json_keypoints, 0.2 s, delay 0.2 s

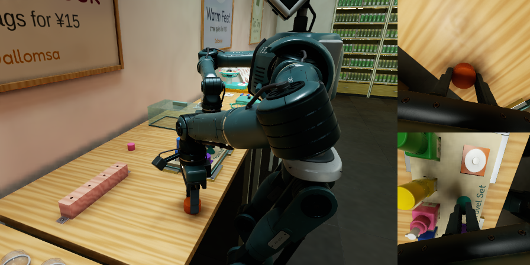R 281 43 909, 0 0 -100, -97 -24 0, 9. L 262 340 871, 0 1 -100, 46 -89 -2, 44. Base. Camera 105 875 1283, 24 -90 -36, -97 -26 1
{"right": {"points": [281.1, 43.5, 1029.3, 295.2, 46.4, 909.3, 266.6, 39.3, 909.4]}, "left": {"points": [262.6, 338.6, 991.1, 276.7, 312.0, 870.7, 247.3, 368.6, 871.6]}, "base": [0.0, 0.0, 0.000]}

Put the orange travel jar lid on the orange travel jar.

{"right": {"points": [281.1, 43.3, 1029.4, 300.0, 47.5, 909.3, 261.7, 38.0, 909.4]}, "left": {"points": [262.5, 338.8, 990.9, 276.1, 313.8, 870.5, 248.4, 367.1, 871.3]}, "base": [-0.1, 0.1, 0.000]}
